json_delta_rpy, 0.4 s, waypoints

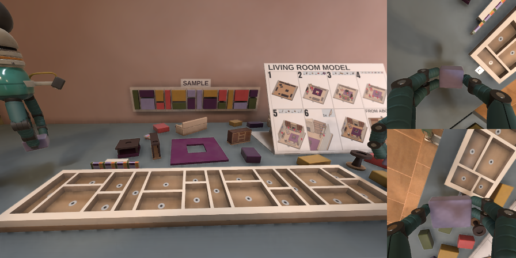R 339 -426 100, 0 -1 -100, 93 36 0, 68, tips 0 -44 145, 12 40 147, -12 40 147. L 539 305 104, 1 -1 -100, -84 -54 -1, 36, tips 0 26 146, 12 -27 146, -12 -27 146. Base. Camera 197 -14 227, 93 -14 -33, -15 -99 0

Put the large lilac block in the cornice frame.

{"right": {"position": {"x": 14.3, "y": 116.9, "z": 0.9}, "rotation": {"roll": 0.5, "pitch": -0.2, "yaw": 11.6}, "grip": 0.42, "thumb": {"thumb_x": 0.0, "thumb_y": 16.5, "thumb_z": -1.1}, "index": {"index_x": 0.0, "index_y": -13.7, "index_z": -1.4}, "middle": {"middle_x": 0.0, "middle_y": -13.7, "middle_z": -1.4}}, "left": {"position": {"x": -1.0, "y": 41.1, "z": 0.2}, "rotation": {"roll": 0.3, "pitch": 0.2, "yaw": 5.4}, "grip": 0.17, "thumb": {"thumb_x": 0.0, "thumb_y": -14.8, "thumb_z": -4.4}, "index": {"index_x": 0.0, "index_y": 12.3, "index_z": -3.5}, "middle": {"middle_x": 0.0, "middle_y": 12.3, "middle_z": -3.5}}, "base": {"forward": 0.0, "left": -0.1, "turn_left": 0.0}}
